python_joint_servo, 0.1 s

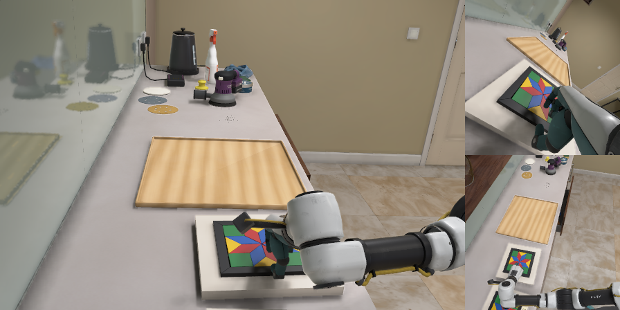R joints 41 2 52 -44 -100 97, 541 -384 44, -2 -16 -99, -23 -96 16, 21, tips 17 22 107, 17 73 109, 7 44 74, -10 40 66, -21 39 59. Torso joints 447. Base. Camera 881 235 548, -34 -86 -38, -94 34 6
arm.servo_j([0.724, 0.042, 0.899, -0.774, -1.740, 1.694])
arm.gripper.move(0.021)
arm.move_thumb(0.017, 0.022, 0.107)
arm.move_index(0.017, 0.073, 0.109)
arm.move_middle(0.007, 0.044, 0.074)
arm.move_ring(-0.010, 0.040, 0.066)
arm.move_little(-0.021, 0.039, 0.059)
torso.move(0.447)
base.move(0.000, 0.000, 0.000)

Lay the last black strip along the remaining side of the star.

arm.servo_j([0.742, 0.032, 0.993, -0.798, -1.817, 1.609])
arm.gripper.move(0.056)
arm.move_thumb(0.015, -0.005, 0.123)
arm.move_index(0.015, 0.103, 0.125)
arm.move_middle(0.007, 0.044, 0.073)
